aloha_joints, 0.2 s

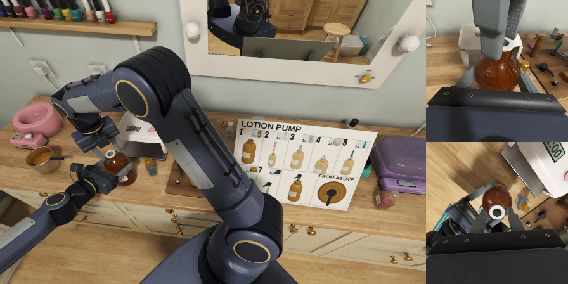R joints -29 49 -16 75 -7 63 21, 545 -61 179, -1 0 -100, 0 -100 0, 42. L joints 33 81 53 99 0 -1 -95, 549 -67 103, 40 -85 -34, -91 -42 0, 78. Torso joints 583. Base. Head -42 53. Camera 29 -49 749, 45 -41 -80, -67 -74 0
[0.579, 1.407, 0.929, 1.731, 0.002, -0.017, -1.661, 0.71, -0.504, 0.856, -0.287, 1.313, -0.129, 1.106, 0.365, 0.38, 0.583, 0.000, 0.000, 0.000, -0.738, 0.920]

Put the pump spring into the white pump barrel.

[0.580, 1.408, 0.929, 1.732, 0.001, -0.017, -1.661, 0.65, -0.515, 0.836, -0.295, 1.308, -0.130, 1.131, 0.381, 0.42, 0.583, 0.000, 0.000, 0.000, -0.737, 0.920]
